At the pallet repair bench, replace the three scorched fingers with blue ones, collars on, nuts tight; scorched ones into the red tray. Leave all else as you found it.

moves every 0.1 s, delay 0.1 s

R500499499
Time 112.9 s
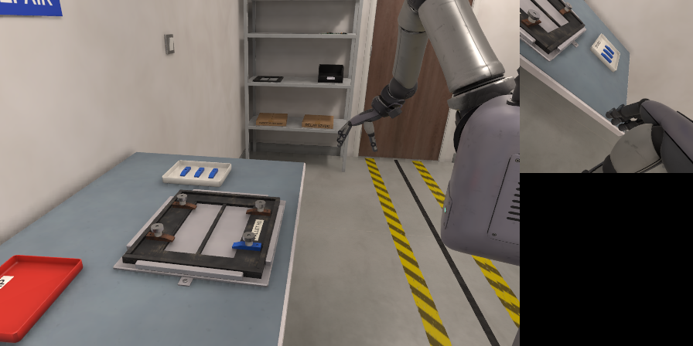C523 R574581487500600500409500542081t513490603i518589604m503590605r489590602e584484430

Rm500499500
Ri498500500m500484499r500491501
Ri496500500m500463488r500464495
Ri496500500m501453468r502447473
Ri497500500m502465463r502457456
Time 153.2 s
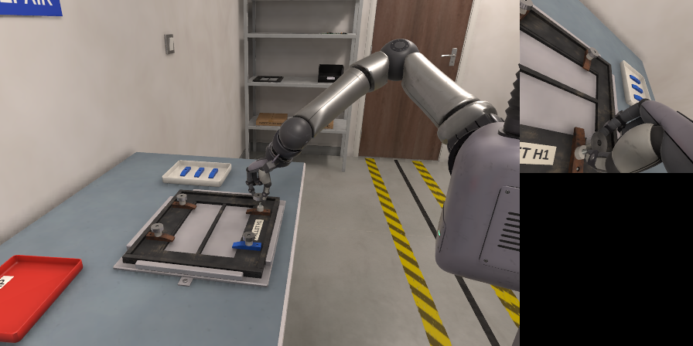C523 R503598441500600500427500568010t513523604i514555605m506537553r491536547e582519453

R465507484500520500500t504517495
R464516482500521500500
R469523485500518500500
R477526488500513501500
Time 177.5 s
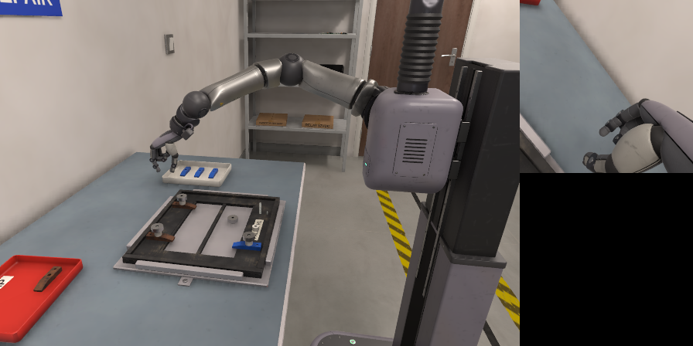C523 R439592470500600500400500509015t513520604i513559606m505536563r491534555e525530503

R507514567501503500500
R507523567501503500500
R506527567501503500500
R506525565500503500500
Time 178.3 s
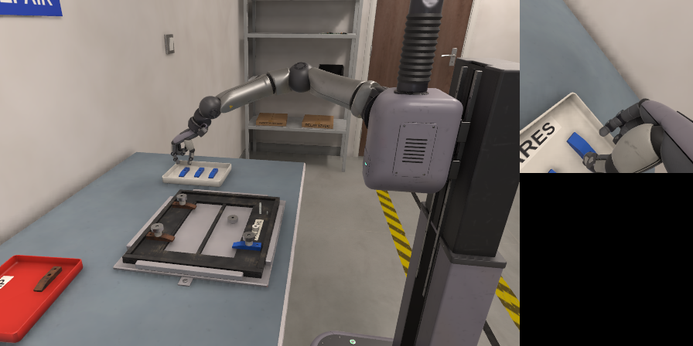C523 R441604511500600499401500515015t513520604i513559606m505536563r491534555e535538522

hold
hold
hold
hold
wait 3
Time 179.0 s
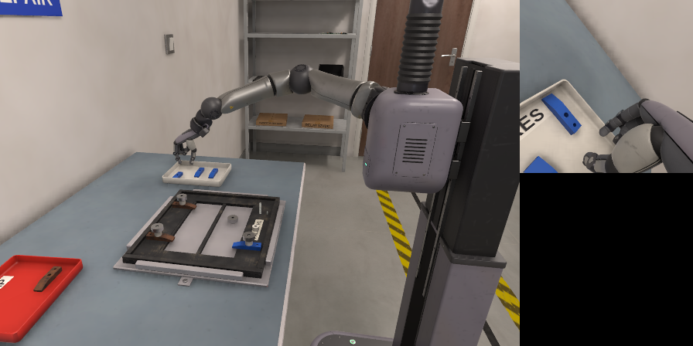C523 R442605515500600500401500515015t513520604i513559606m505536563r491534555e536540523

hold
R522498495
R541498491
R542498491
R529498493
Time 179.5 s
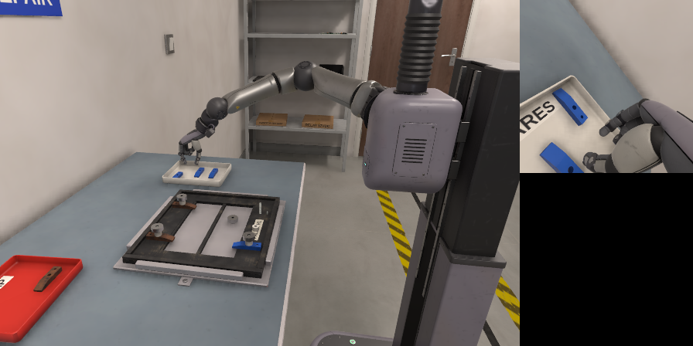C523 R448605514500600500401500515015t513520604i513559606m505536563r491534555e539538526

R512499496
hold
hold
hold
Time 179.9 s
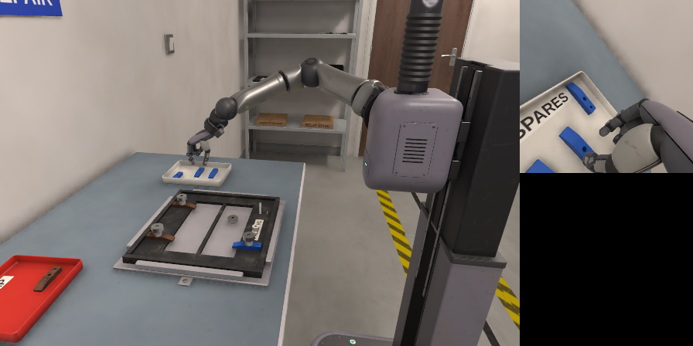C523 R453605512500600500401500515015t513520604i513559606m505536563r491534555e544536530

hold
hold
R500499500
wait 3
R501505499
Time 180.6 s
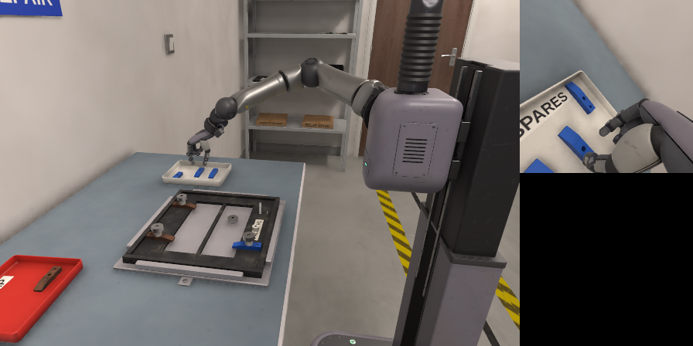C523 R453605513500600500401500515015t513520604i513559606m505536563r491534555e544536530

R501511499
R501516499
R500517499
R501514499
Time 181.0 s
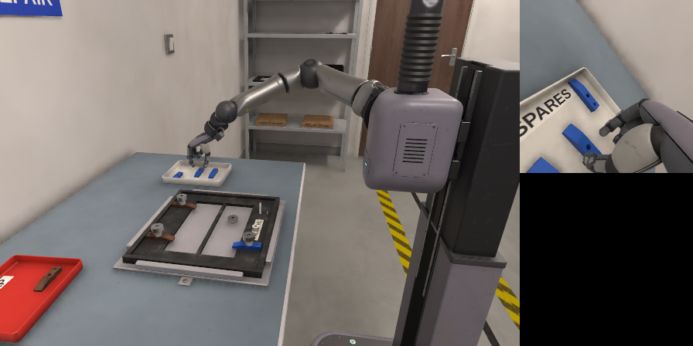C523 R453608513500600500401500515015t513520604i513559606m505536563r491534555e544537530

R500510499
R501506500
hold
hold
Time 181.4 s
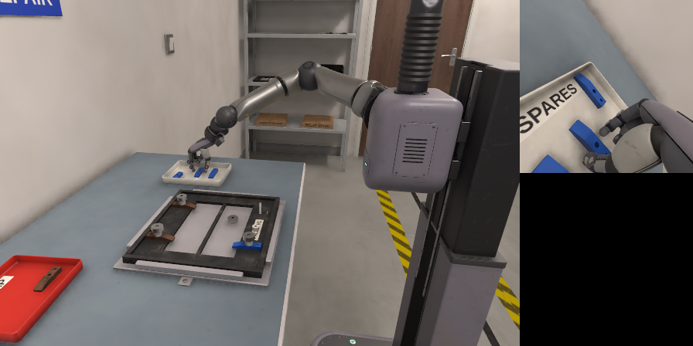C523 R453612513500600500401500515015t513520604i513559606m505536563r491534555e543538529

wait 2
Rt500504500i500493500
hold
Rt500504500i501493499
Rt500504500i501493499
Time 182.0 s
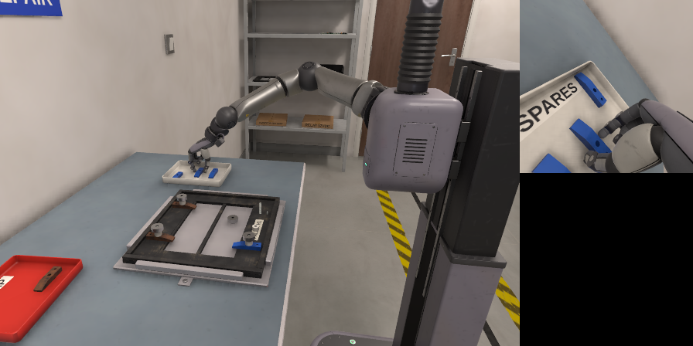C523 R453612513500600500401500515010t513523604i513555606m505536563r491534555e543538529

Ri501494500
Rt499500500i500499500
Rt500505498i500496498m500500499r500500499
Rt501509498i501493497m500500497r500500497
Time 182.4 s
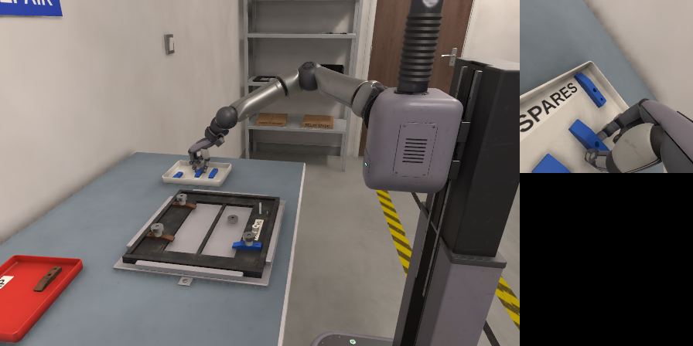C523 R453612513500600500401500515007t513524605i513550606m505536563r491534555e543538529

R500498499t501508498
R500496498t501508498i501492498m500500497
R500492498m500500497r500500498
R501489499r500500498
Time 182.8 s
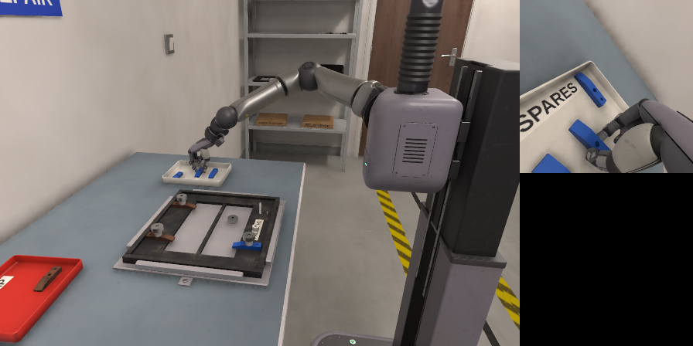C523 R453612513500600500401500515005t513526604i513550605m505537560r491534553e543538529

R501485499m500500497r500500498
R501481499
R503476495500502500500m500500497r500501498
R507473489500506500500
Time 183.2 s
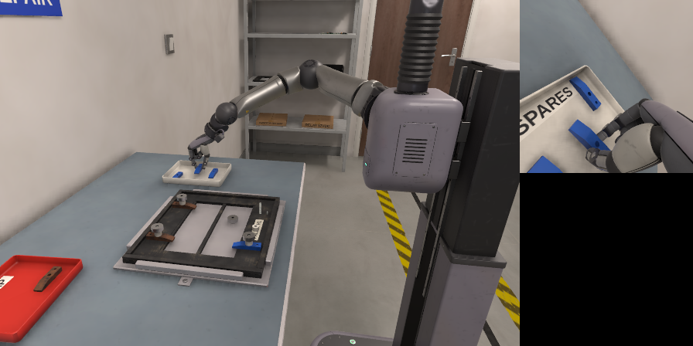C523 R453608513500600500401500515005t513526604i513550605m506537556r491534550e544537529

R515469478500513500500
R525466464501521500500m500501498r500501498e507477497
R533466452501529500500
R539469444501534500500
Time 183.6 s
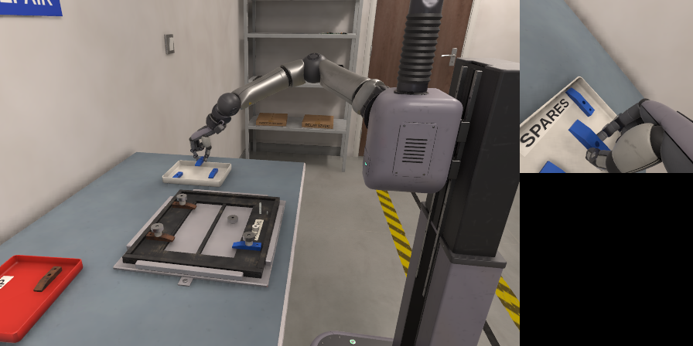C523 R457599508500600500403500526005t513526604i513550606m506537554r491535548e546531529

R542476441501537500500
R543483440500538500500
R543490440500539500500
R544495439500539500500
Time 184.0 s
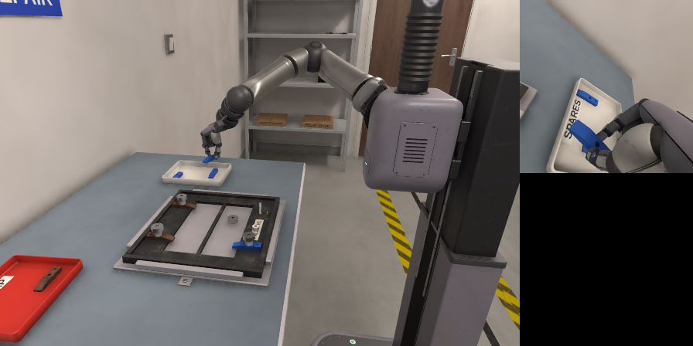C523 R469591490500600500420500560005t513526604i513550606m506538553r491536547e543522523

R544499438501539500500
R544502438501538499500
R544505438501538499500
R544508438500538499500
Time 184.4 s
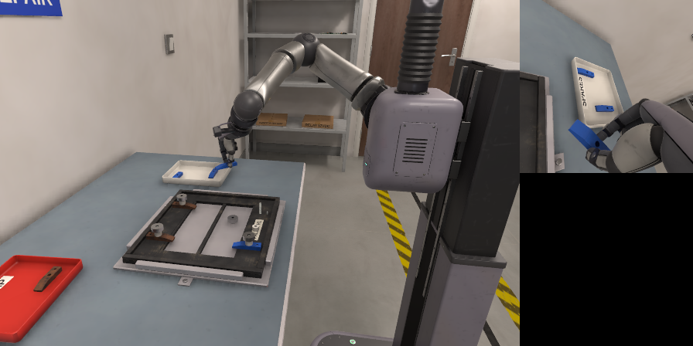C523 R483590471499600500452500588005t513526604i513550606m506538553r491536547e534517508

R543511439500538499500
R542513441500537499500
R537514448500533500500e485506449
R529512459500526500500e492502458
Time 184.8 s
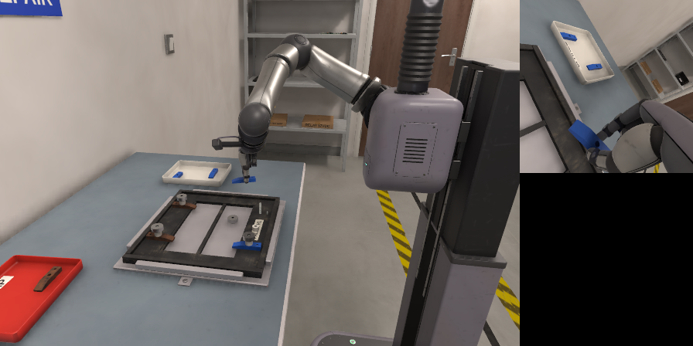C523 R496593452500600500491500600005t513526604i513550606m506538553r491536547e526518491

R520509473500517500500
hold
R505502494
hold
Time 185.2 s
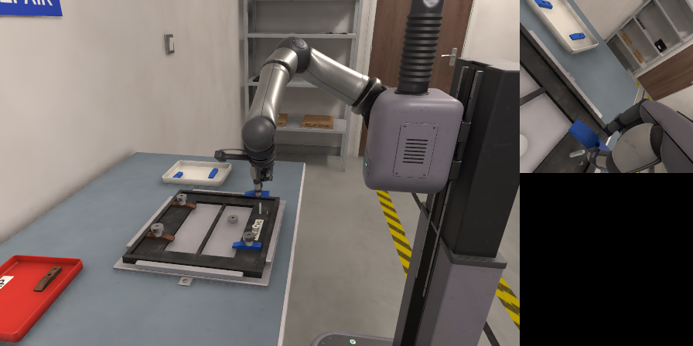C523 R504596442500600501515499599005t513526604i513550606m506538553r491536547e524519479

hold
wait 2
R501502500501501500500
R501505500501502501500
R501508500502502501500
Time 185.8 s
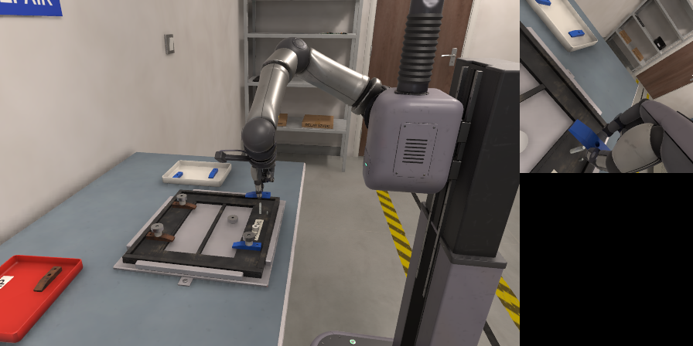C523 R505596441500600500516500599005t513526604i513550606m506538553r491536547e524519479

R501509500502502501500
R501509500
R501508500
R501506500
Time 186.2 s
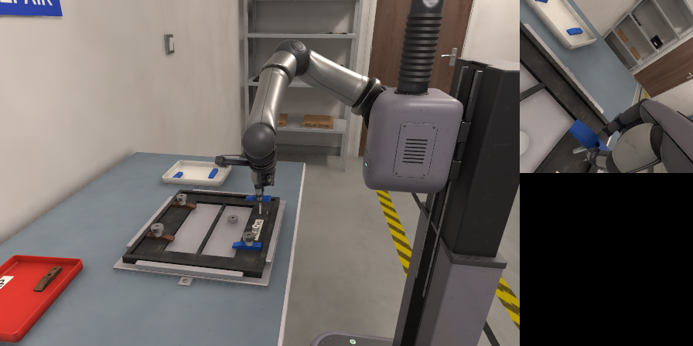C523 R505599442499600502518498598005t513526604i513550606m506538553r491536547e523521478

R501505500
R501504500
R501503500
hold
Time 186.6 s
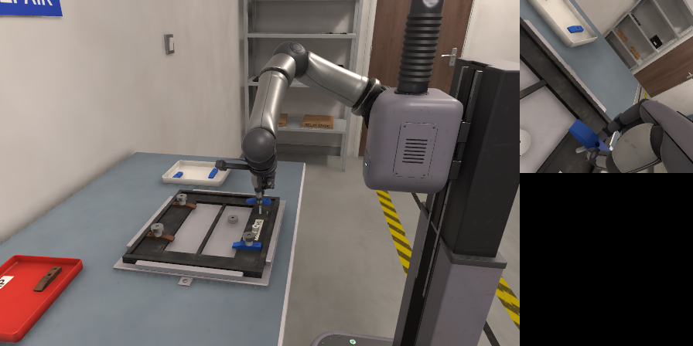C523 R505601442499600502518498598005t513526604i513550606m506538553r491536547e522522477

hold
R500500499
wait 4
R501500500
R501502500
R501504500
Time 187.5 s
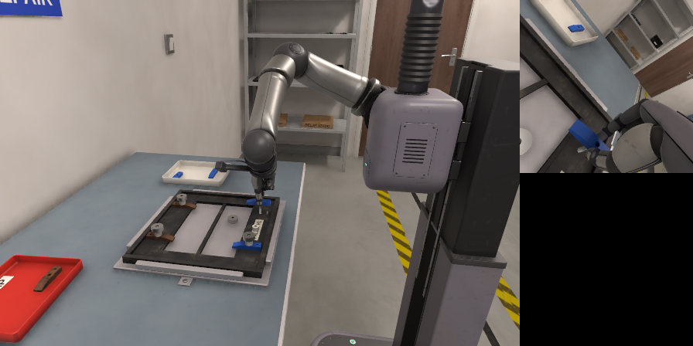C523 R505602442499600502518498598005t513526604i513550606m506538553r491536547e522522477

R501506500
R500507499
R500507499
R500507499
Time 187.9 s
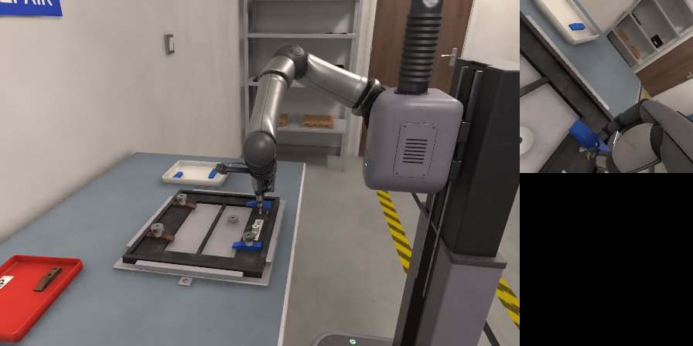C523 R505604442499600502518498598005t513526604i513550606m506538553r491536547e522523477

R501507500
R501507500
R501507500
R501507500
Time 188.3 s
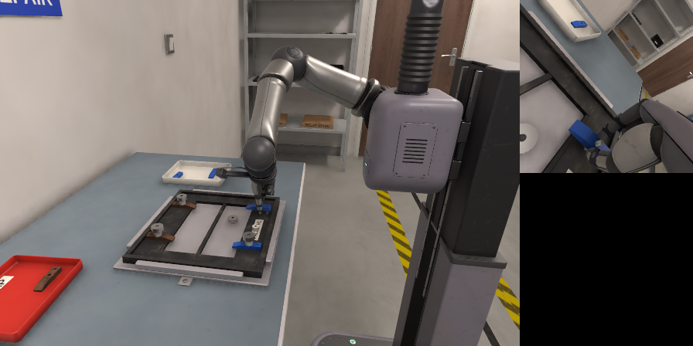C523 R505606442499600502518498598005t513526604i513550606m506538553r491536547e521524476

R500507499
R500507499
hold
R501502500
